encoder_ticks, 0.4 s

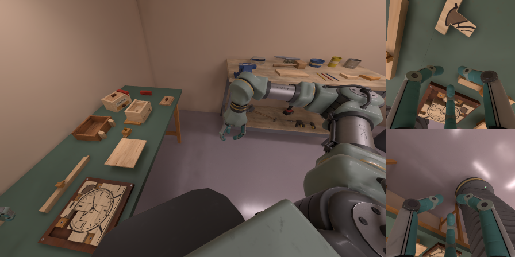R joints 94 68 -91 119 -124 111 37, 405 -345 171, 0 0 -100, -93 37 0, 39, tips 0 -25 146, 20 11 147, -30 17 147. L joints 83 75 -92 87 -121 99 9, 432 530 93, -4 0 -100, 89 46 -3, 39, tips 0 25 146, 21 -13 146, -29 -17 146. Torso joints 349. Base. Camera 100 -31 607, 66 -28 -70, -39 -92 0
3112,2823,1009,3407,637,3308,2472,39,0,-25,146,20,11,147,-30,17,147,2990,2900,1000,3043,667,3179,2155,39,0,25,146,21,-13,146,-29,-17,146,349,0,0,2048

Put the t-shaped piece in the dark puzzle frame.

3112,2822,1009,3407,637,3309,2472,38,0,-25,146,19,12,148,-30,18,147,2960,2903,1036,2839,688,3168,2396,39,0,24,147,21,-13,147,-29,-17,146,349,0,0,2048
